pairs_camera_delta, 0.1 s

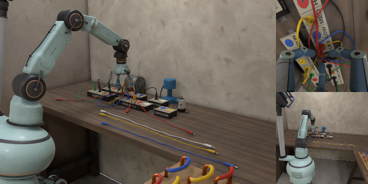R -93 -20 1859, 1 97 26, -100 0 3, 40, tips 0 -28 132, 24 14 132, -24 14 133. Base. Camera 560, -1 -96 -26

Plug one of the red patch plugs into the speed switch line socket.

position x=-2 y=-26 z=-10 grip=+1 index index_x=+0 index_y=+0 index_z=+0 middle middle_x=+0 middle_y=+0 middle_z=+0 | base forward=+0 left=+0 turn_left=+0.0
